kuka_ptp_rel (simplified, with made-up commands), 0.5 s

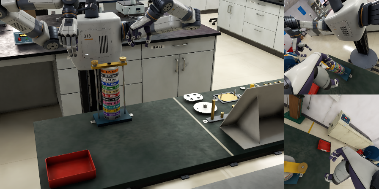R joints 145 43 -104 124 100 -92 95, 417 -151 369, 0 2 -100, 95 -33 -1, 48, tips 15 15 124, 24 78 125, 7 78 125, -10 40 65, -22 40 58. L joints 111 46 -80 97 143 -95 -59, 414 146 369, 0 -1 -100, 54 84 -1, 48, tips 15 -15 124, 24 -78 125, 6 -79 125, -10 -40 65, -22 -39 59. Torso joints 601. Base. Camera 1772 -300 800, -85 29 -43, 32 95 -1

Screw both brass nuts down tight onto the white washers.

R: PTP_REL {A1 -0.09, A2 8.02, A3 0.40, A4 0.55, A5 -1.65, A6 -0.67, A7 -9.33}
R: GRIP(48.1)
R: SET_ring({ring_x 0.0, ring_y 0.0, ring_z 1.2})
R: SET_little({little_x 0.8, little_y -1.0, little_z 0.6})
L: PTP_REL {A1 -0.56, A2 3.59, A3 1.55, A4 -1.93, A5 0.05, A6 -5.06, A7 -2.50}
L: GRIP(48.5)
